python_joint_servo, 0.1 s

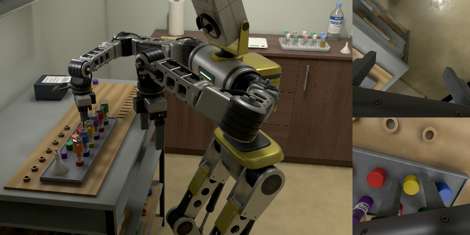R joints 89 50 -91 96 -91 88 49, 472 -244 914, 0 0 -100, -5 -100 0, 34. L joints 110 50 -86 116 110 -101 69, 362 179 1060, 0 0 -100, 0 100 0, 110. Torso joints 381. Base. Camera 687 1117 1607, -35 -82 -45, -92 38 1
right.servo_j([1.551, 0.870, -1.584, 1.673, -1.587, 1.543, 0.852])
right.gripper.move(0.034)
left.servo_j([1.924, 0.866, -1.509, 2.033, 1.928, -1.759, 1.209])
left.gripper.move(0.110)
torso.move(0.381)
base.move(0.000, 0.000, 0.000)

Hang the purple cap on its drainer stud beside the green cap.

right.servo_j([1.568, 0.870, -1.574, 1.675, -1.575, 1.565, 0.853])
left.servo_j([1.924, 0.867, -1.508, 2.034, 1.928, -1.759, 1.209])
